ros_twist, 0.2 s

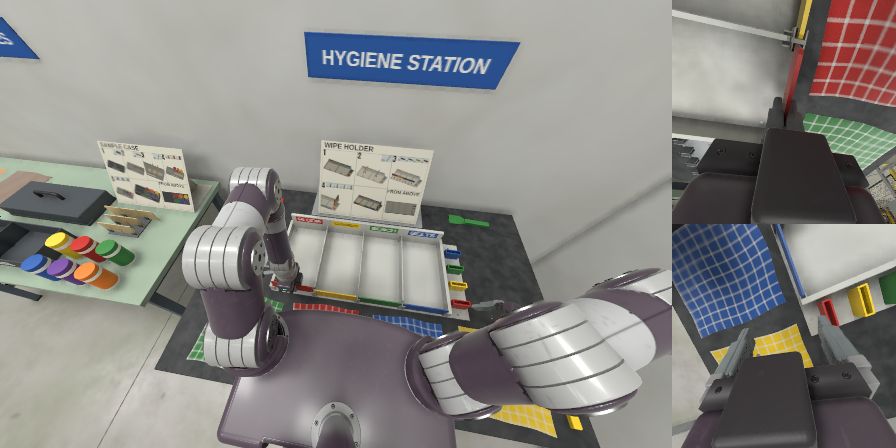R 229 -396 134, 9 42 -90, 98 -21 0, 92. L 280 216 48, -1 0 -100, -100 0 1, 7. Base. Camera 13 10 873, 57 9 -82, 16 -99 0

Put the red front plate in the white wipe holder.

right_twist: {linear: {x: 0.000, y: 0.000, z: 0.000}, angular: {x: 0.00, y: 0.00, z: 0.00}}
right_gripper: {position: 0.092}
left_twist: {linear: {x: -0.002, y: -0.003, z: -0.013}, angular: {x: 0.00, y: 0.00, z: 0.00}}
left_gripper: {position: 0.000}
cmd_vel: {linear: {x: 0.000, y: 0.000}, angular: {z: 0.00}}
